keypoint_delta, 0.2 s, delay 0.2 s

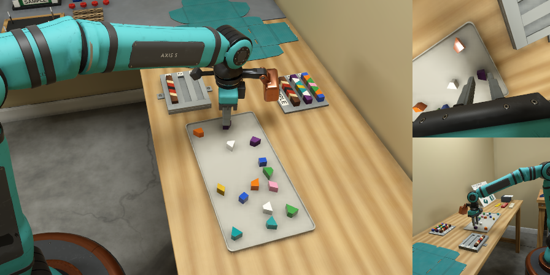R 54 710 752, 0 100 0, 1 0 100, 29. Camera 758, 0 73 69, 100 0 0

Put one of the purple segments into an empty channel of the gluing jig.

R499505502
